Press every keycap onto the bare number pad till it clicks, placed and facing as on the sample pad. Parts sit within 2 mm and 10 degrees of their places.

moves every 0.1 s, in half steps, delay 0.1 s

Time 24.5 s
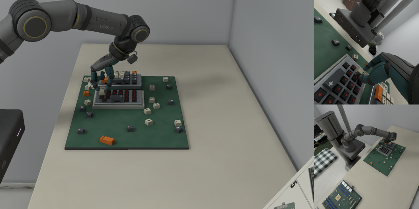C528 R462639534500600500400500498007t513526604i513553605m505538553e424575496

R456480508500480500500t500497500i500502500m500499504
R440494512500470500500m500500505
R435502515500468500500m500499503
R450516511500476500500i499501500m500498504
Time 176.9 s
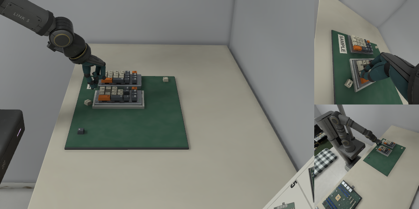C528 R458634526499600499578502563000t512534604i515542605m505536559e380548475

R513498508502578498500
R515496508502586498500
R517494506501592496500t501504498
R521494507501608496500i501498499
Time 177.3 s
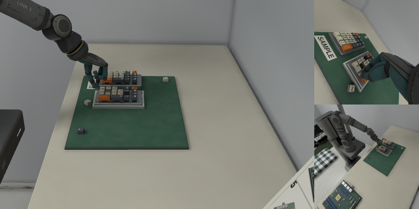C528 R459634528498600500596502527000t512533605i514541605m505536558e380548478

R523494507501626496500
R525496510501642496500e575526581
R523498509499648496500t500504499i500499500
R519500509498648498500m500500501
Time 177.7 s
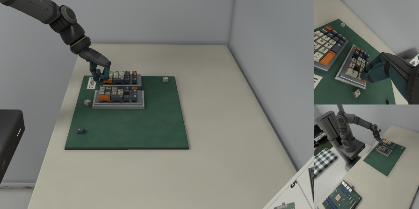C528 R462633529499600501594501465000t512532604i515540605m505536558e388550485

R517502508498644500500
R515502508498626500500
R513504508498608500500m500500499
R509502505498580500500
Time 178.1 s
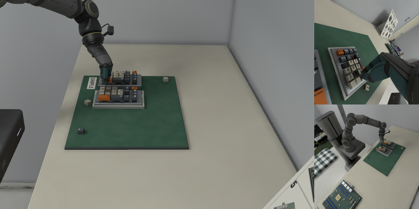C528 R465633531500600500541500409000t512533604i515542605m505536559e401559500

R506504503500554500500
R504508501500530500500
R502512498
R500514498500506502500
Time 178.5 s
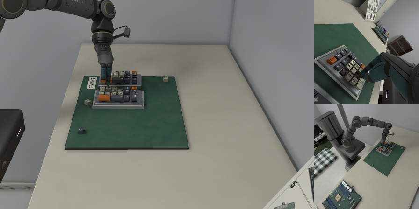C528 R467634532501600500506500400000t512533604i515542605m505536557e408565506

R500510498
hold
hold
hold
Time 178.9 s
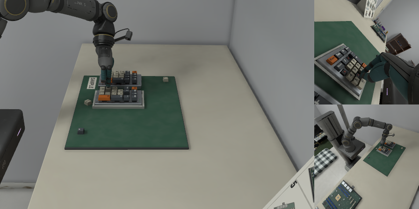C528 R467636532500600499503499400000t512533604i515542605m505536557e409567507

R500498498
R500494498t501500499i500502500m500500501
R500492498t500493500i499510501m500500503
R500490498t500488500i498518501m500500505
Rt500489500i498516500
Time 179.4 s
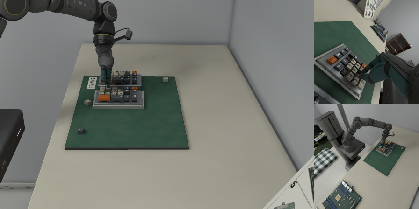C528 R467635532500600499503499400000t512530604i514544606m505536559e408567506

hold
hold
hold
Rt501500500
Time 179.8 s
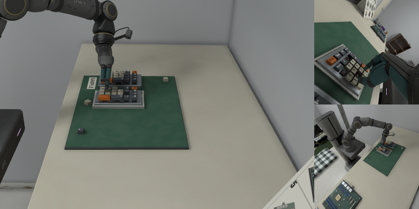C528 R467634532500600499503499400014t512521604i513558605m506536562e408566506

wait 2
R501498496500492500500
R499498496500480500500
R495498493500458500500
R491498493500434500500
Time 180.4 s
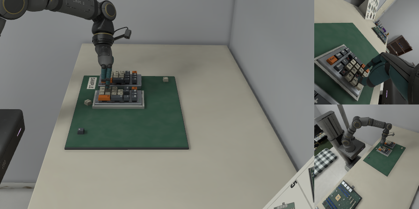C528 R467634532500600499509499400014t513521604i513558605m506536562e408566506

R487500490500406500500
R486500488500382500500
R482500485500364500500
R480500485500354500500
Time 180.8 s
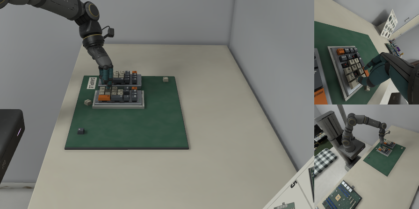C528 R465635530500600499556500417014t513521604i513558605m506536562e400558499

R478500485500350500500t500501500
R478500485500352500500
R482498485500370500500
R486498488502392500500
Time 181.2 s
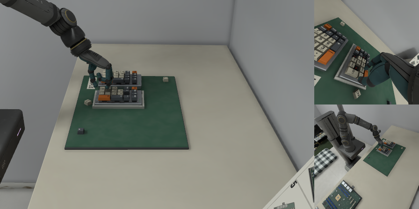C528 R462635528499600499599500483013t513521604i513558605m506536562e387550485

R489498490502410500500
R491498491502420498500
R495498491500426498500
R497496492500430498500
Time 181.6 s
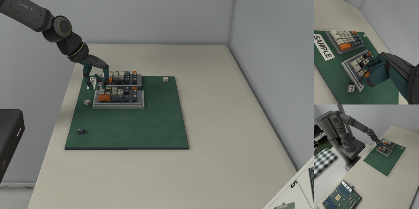C528 R459635527499600500594501534013t513522604i513558605m506536562e380548478

R497498492500432498500
R495498493500434498500
R493498493502428498500
R491500493502410500500
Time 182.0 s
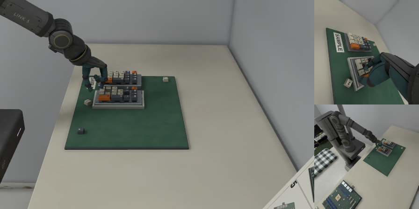C528 R458635525499600499576501565013t513522604i513558605m506536562e380548476

R489498492502392498500
R489498490502374498500
R487498490504360499500
R486502488502354500500e584530562
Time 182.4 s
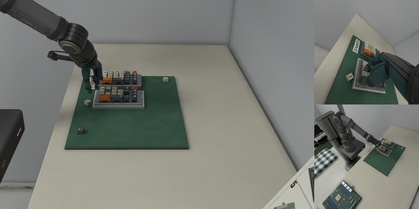C528 R456635524500600499528501596013t513522604i513558605m506536562e385549478

R484504486502354502500e586536563
R484504486502368502500e577538555
R486504486502386502500
R490506488500414502500
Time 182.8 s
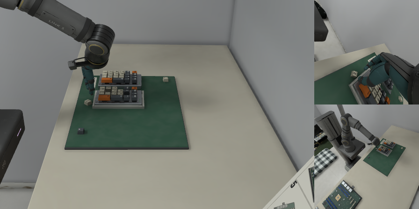C528 R454635522501600500455500589013t513522604i513558605m506536562e398553488

R493508491500440502500
R495516495500466502500
R496528497
R497532504
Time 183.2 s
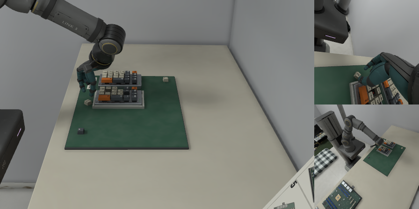C528 R453637521500600501428500570013t513522604i513558605m506536562e404557492

R499530508
R499520508
R499512506
hold
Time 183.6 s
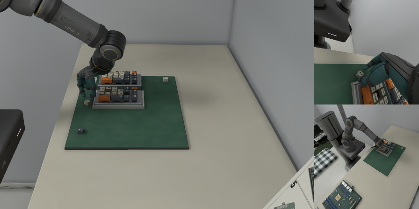C528 R452641522500600500427499569013t513522604i513558605m506536562e406558493

hold
hold
R500500500
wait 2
R500506500500498500500
R500510502500496500500
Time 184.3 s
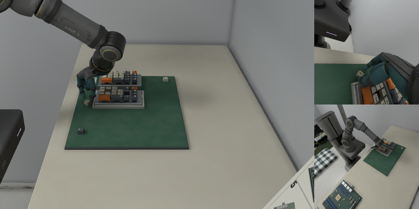C528 R452642523500600500427499569013t513522604i513558605m506536562e406559493

R497512504
R497508504
R495508503
R495510503
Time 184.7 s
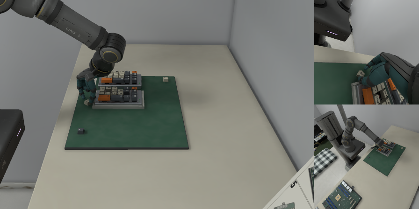C528 R452644523500600500426500568014t513521604i513558605m506536562e407559494

hold
hold
Rt499500501
hold
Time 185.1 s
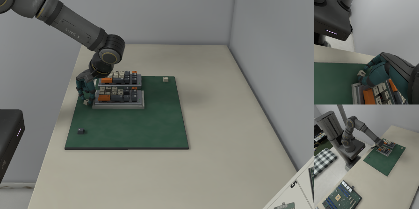C528 R451645524500600500426500567013t513522604i513558605m506536562e407559494

Rt499499501
hold
Rt499503500i500498500
Rt500506500i500496500
R502500498500498500500
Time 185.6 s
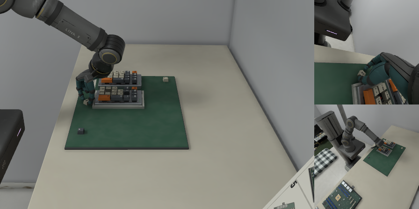C528 R451645524500600500426500568012t513522605i513558605m506536562e407559494

Rt500506499i500496500
Rt500506499i500496500
Rt500505500i500496500
R500498498t500503499i500497499
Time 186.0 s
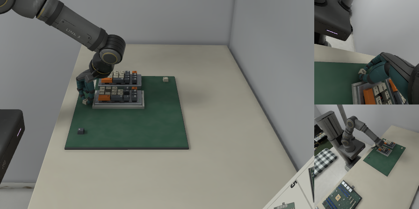C528 R452645524500600500426500567004t513528605i513555606m506536562e407559494

R500492498t500507497i501493497m500500498
R500482498500502500500t501510496i502489496m500500497
R500462498
R500444498m500500497
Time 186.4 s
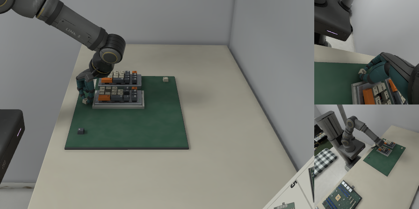C528 R452644524500600500426500567003t513529604i513553605m506536561e407559494

R500446500500508500500m500500497
R502456500500520500500
R506474503500542500500
R510484503500566500500m500500497
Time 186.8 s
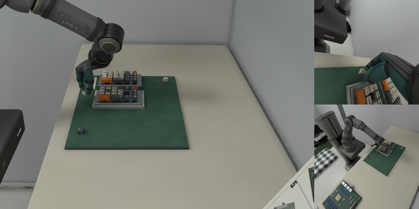C528 R452636524500600500429500570003t513530604i513553605m506537558e404557492

R513490506500594500500
R517492506500618500500
R519494507500636500500m500500498
R519494507502644500500
